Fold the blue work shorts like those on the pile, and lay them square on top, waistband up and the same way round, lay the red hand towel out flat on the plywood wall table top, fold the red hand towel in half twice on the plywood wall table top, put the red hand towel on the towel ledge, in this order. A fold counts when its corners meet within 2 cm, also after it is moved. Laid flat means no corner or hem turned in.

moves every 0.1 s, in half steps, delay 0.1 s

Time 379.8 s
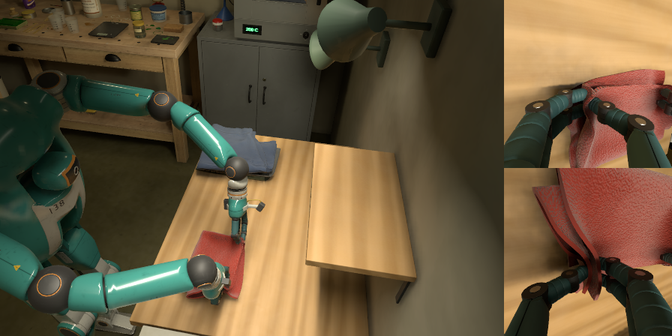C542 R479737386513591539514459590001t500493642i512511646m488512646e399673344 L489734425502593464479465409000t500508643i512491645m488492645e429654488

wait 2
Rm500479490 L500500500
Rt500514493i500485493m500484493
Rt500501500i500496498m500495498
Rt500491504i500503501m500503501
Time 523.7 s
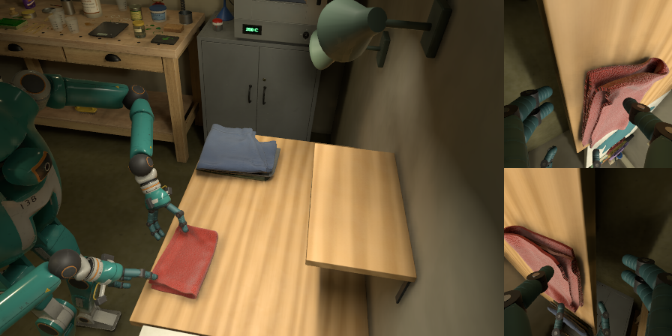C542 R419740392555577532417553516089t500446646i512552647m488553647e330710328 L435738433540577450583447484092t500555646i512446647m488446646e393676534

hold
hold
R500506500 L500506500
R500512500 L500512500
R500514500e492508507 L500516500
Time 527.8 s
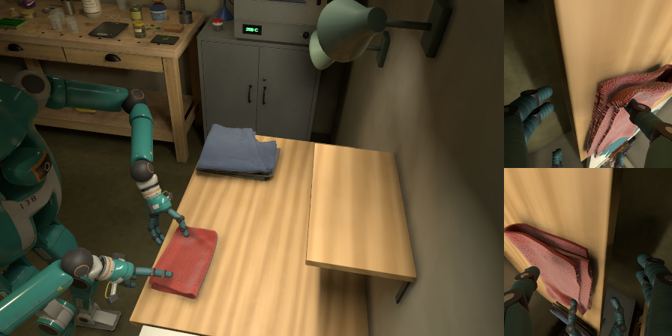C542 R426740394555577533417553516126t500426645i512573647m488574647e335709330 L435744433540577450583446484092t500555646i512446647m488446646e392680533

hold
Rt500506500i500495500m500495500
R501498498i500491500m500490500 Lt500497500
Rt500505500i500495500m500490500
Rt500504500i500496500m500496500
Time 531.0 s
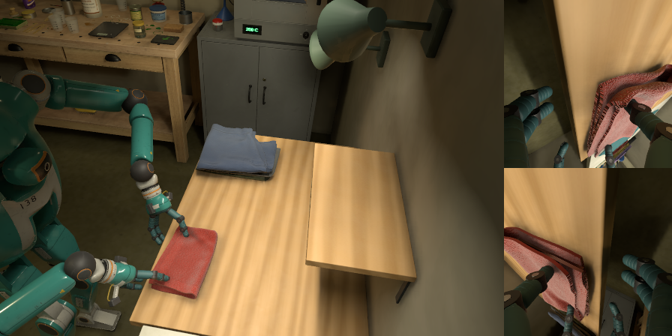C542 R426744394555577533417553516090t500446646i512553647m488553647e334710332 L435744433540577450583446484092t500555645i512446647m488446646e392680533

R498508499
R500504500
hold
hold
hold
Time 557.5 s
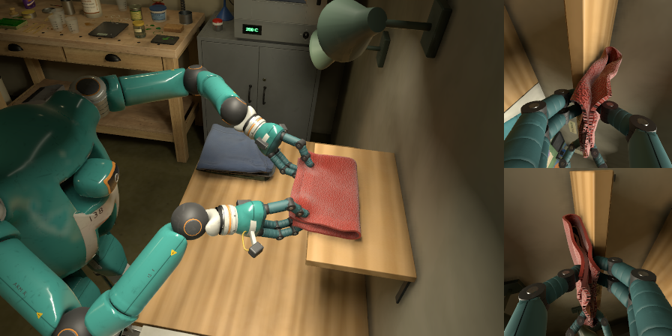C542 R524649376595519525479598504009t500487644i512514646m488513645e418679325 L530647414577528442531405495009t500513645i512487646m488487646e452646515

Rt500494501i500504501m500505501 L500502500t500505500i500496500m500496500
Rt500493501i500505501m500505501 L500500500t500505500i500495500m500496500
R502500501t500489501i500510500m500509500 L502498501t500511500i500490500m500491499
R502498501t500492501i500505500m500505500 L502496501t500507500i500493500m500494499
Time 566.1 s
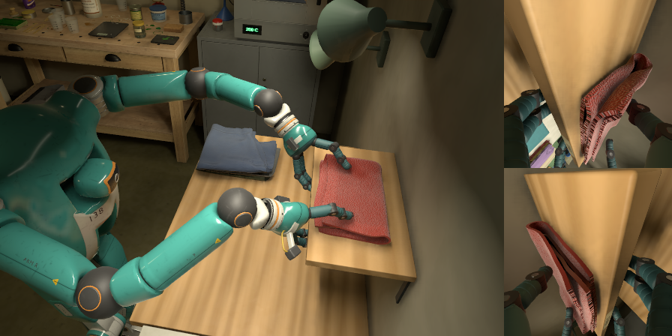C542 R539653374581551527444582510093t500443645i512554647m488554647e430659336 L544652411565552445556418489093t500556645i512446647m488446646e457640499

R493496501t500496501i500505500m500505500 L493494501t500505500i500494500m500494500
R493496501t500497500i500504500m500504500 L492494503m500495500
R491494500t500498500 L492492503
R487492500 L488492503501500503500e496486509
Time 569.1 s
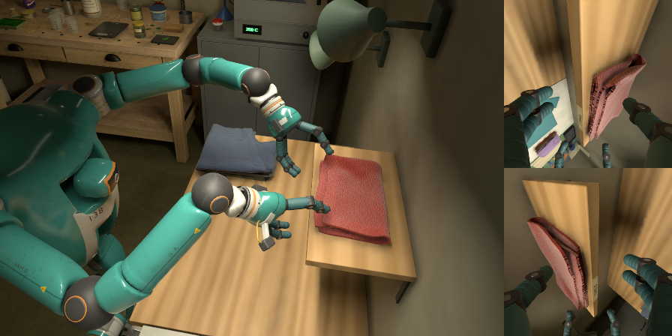C542 R525649374576559529437576512092t500445646i512554646m488554646e427658329 L533646419560559446564424488092t500555646i512447647m488446647e454634508

R498514495 L505514509
R500514496 L504512506
R499514497 L503514504
R498514499 L504516502
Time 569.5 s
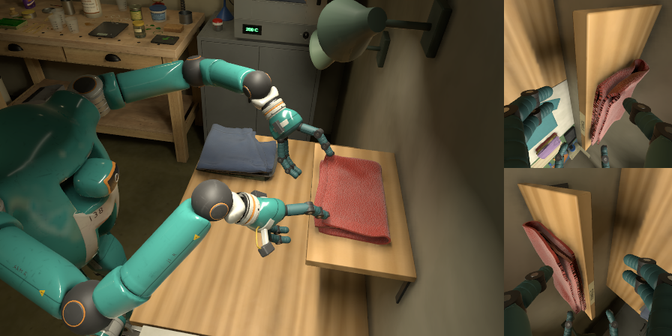C542 R525652372576559529437576512092t500445646i512554646m488554646e426660328 L534649420560559446564424488092t500555646i512447647m488446647e454635509

R500514500 L502516501
R502514501 L500516500
R500516500 L500516500
R500514500 L500516500
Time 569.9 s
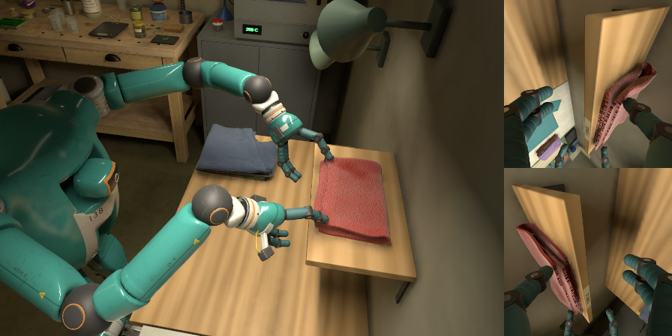C542 R525655372576559529437576512092t500445646i512554646m488554646e426662328 L535652420560559446564424488092t500555646i512447647m488446647e454637510

R500512500 L500514500
R500508500 L500510500
R500506500 Lt500499500
L500504500
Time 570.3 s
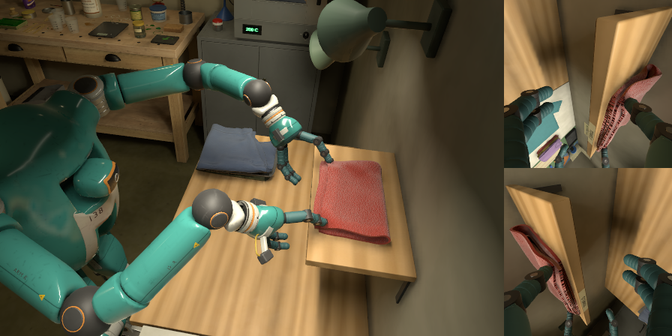C542 R525657372576558529437576512092t500444646i512554646m488554646e425663328 L535654421560559446564424488093t500557646i512447647m488446647e454639510

Rt500501500 Lt500498500
Lt500497500
hold
L500502500t500496500
R500502500t500502500
L500504500t500496500
hold
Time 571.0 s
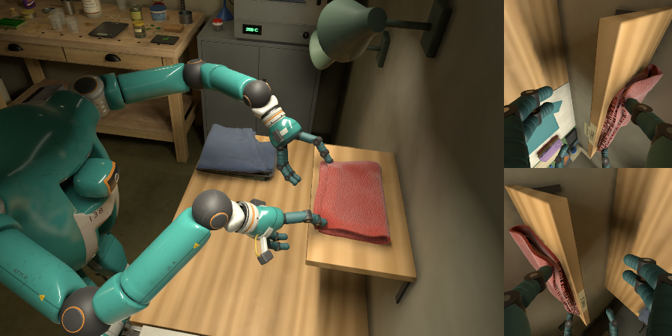C542 R525657372576558529437576512092t500444645i512554646m488554646e425664327 L535655421560559446563424488093t500557645i512447647m488446647e454639510

hold
Lt500495501
hold
Lt500494501
hold
Rt500503500 L500502500501500503500
Lt500494501
hold
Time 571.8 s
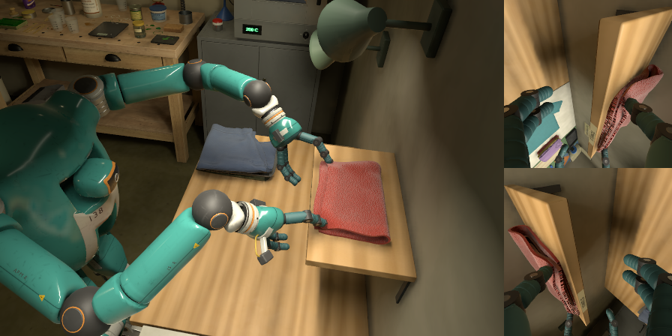C542 R525657372576558529437576512092t500445645i512554646m488554646e425664327 L535655421560559446564424488092t500555645i512447647m488446647e454639510

hold
Lt500494500
hold
hold
Lt500494500
hold
hold
Lt500494501
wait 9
Rt500502501
hold
hold
hold
hold
hold
hold
hold
hold
Rt500501499
hold
hold
Rt500502500
hold
hold
hold
hold
R500494500t500502501 L500496500
R500488500 L500488500
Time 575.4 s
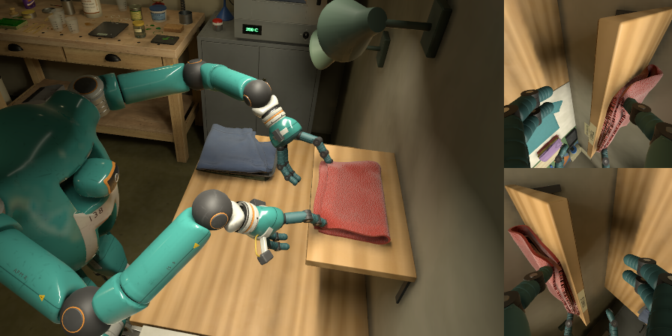C542 R525657372576559529437576512092t500445645i512554646m488554646e425663328 L535654421560559446564424488091t500555646i512447647m488446647e454639510

R501482498 L498480499
R500478500 L499476497
R499476502t500499500 L501476498t500499500
R499478502 L498478499t500503500
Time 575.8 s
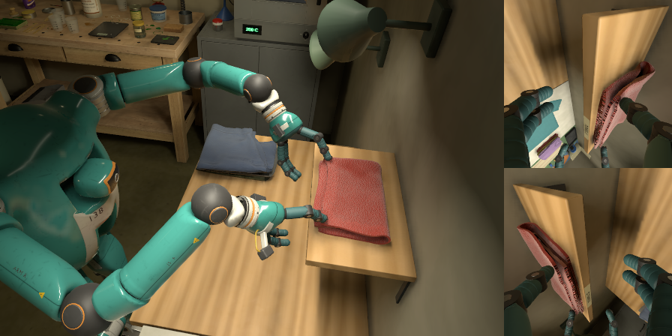C542 R525653372576558529437576512090t500446646i512554646m488554646e426661328 L534650420560560446564424487087t500550646i512447647m488446647e454637509

R496480503 L495478497t500505500
R494480504e506492507 L491478496t500504499
R493484506 L487484494
R495488506 L489488495
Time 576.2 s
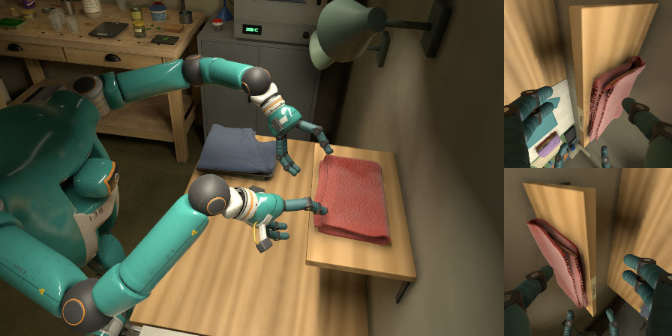C542 R524648373576558529437576512091t500445646i512554646m488554646e427658329 L532645420560560446564424488091t500554645i512447647m488446647e454634509

R496494503 L495494496t500501500
L499498497
hold
hold
R490498502t500497499i500502500m500502500 L489498504t500502500i500497500m500497500
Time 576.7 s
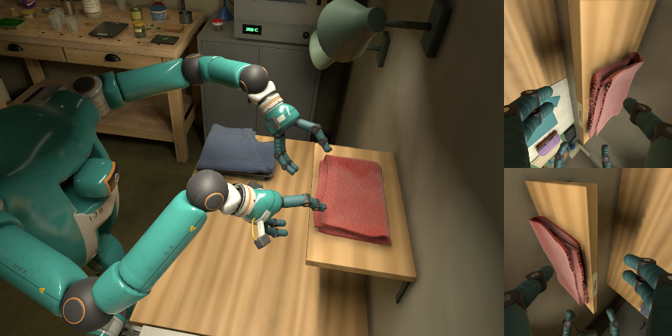C542 R523647374576559529437576512091t500445646i512554646m488554646e427658329 L532644419560560446564424487092t500555645i512447647m488446647e454633508

R479498503t500496499i500504500m500504500 L478496505t500503500i500496500m500496500
R464496505t500496500i500504500m500504500 L467496509t500504500i500495500m500496500
R457498506 L457498511m500497500e486490533
R453498506t500496500i500504500m500504500 L452498513t500504500i500496500m500496500
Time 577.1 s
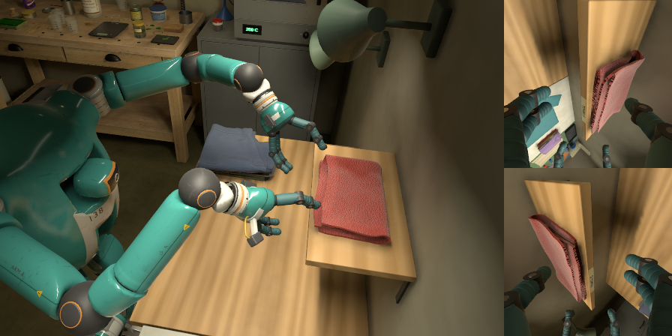C542 R519646374576558529437576512098t500442645i512557646m488557646e425659327 L527644420560560446564424488098t500558645i512443647m488443647e453633512

R451500506t500498500i500502500m500503500 L452498513500500500500
R449500505500500500500t500496500i500505500m500505500 L454500514499500497500t500504500i500496500m500496500
R449502505499500497500i500503500m500502500 L452502513500500496500
R452506504498500495500t500495500i500505500m500505500 L451506514498500495500t500504500i500496500m500496500
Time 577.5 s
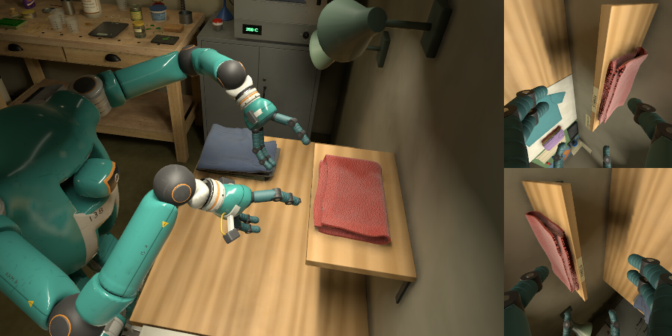C542 R508646376576558529437577512105t500439645i512560647m488561647e422662322 L517643423560559446563424488106t500562646i512439647m488439647e449631520

R453508502499500493500t500497500i500502500m500503500 L453510515499500493500
R451514501499500493500t500496500i500505500m500505500e477528483 L455512516499500493500t500504500i500495500m500495500
R451516501498500495500t500498500i500503500m500502500 L455514516499500493500i500497500m500497500
R452516499498500495500t500496500i500505500m500504500 L456520519499500493500t500504500i500496500m500496500
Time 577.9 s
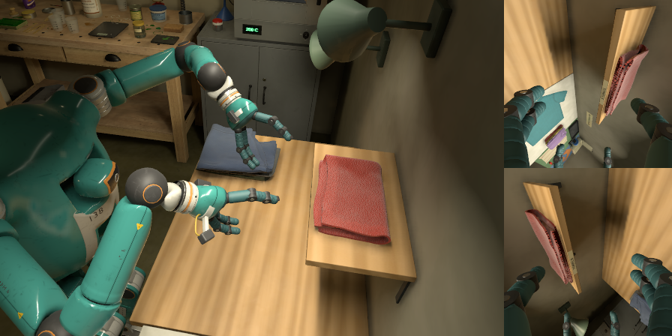C542 R497647376579554528441580511114t500434645i512565647m488565647e417667317 L506645426563555446559420489115t500566645i512435647m488435647e445632528

R452518499499498493500i500502500 L456522519498500495500
R454522498499498493500t500495500i500504500m500505500 L458522518498502495500t500504500i500496500m500496500
R457522497500500496500t500497500i500502500m500502500 L461522517501502494500
R465518499499500497500t500496500i500504500m500504500 L469520514500500496500t500504500i500496500m500496500
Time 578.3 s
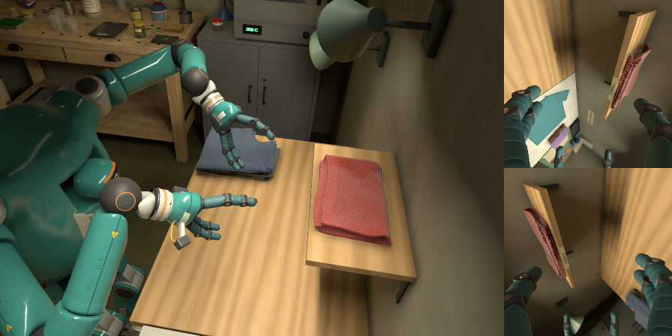C542 R485652376582550528446583510125t500428645i512571646m488571646e409674311 L495650431566551445555417490125t500572645i512429647m488429647e438634537

R476514500499500497500 L477516511499500497500t500503500
R489508499 L488510506
hold
R500500500
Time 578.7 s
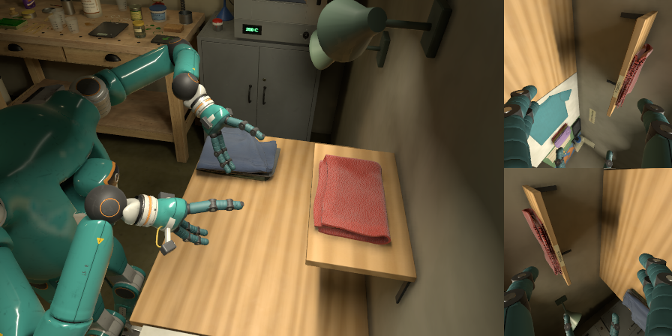C542 R480654376583549527447584510126t500425645i512574646m488574646e406675310 L491653433567549444553416490126t500575645i512426647m488426647e436635539

hold
hold
hold
hold
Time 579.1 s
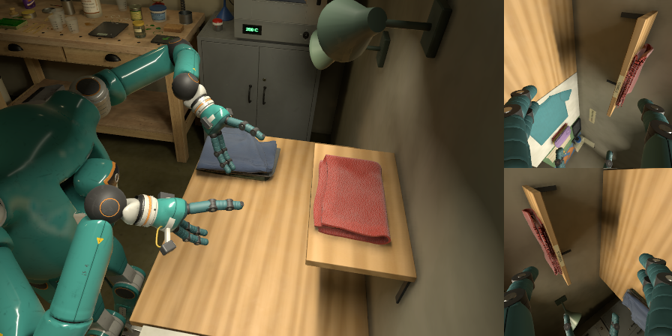C542 R480654376583549527447584510126t500425645i512574646m488574646e406675310 L491653433567549444553416490126t500575645i512426647m488426647e436635539

hold
hold
hold
hold
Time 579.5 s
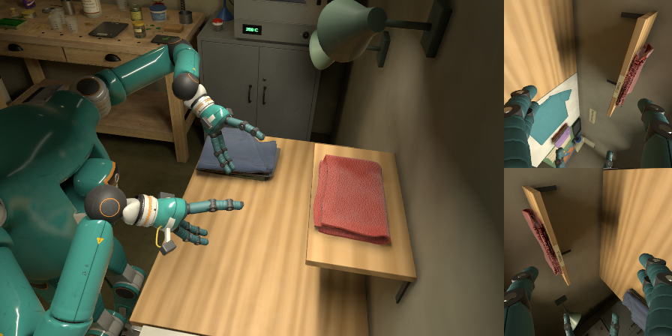C542 R480654376583549527447584510126t500425645i512574646m488574646e406675310 L491653433567549444553416490126t500575645i512426647m488426647e436635539

done
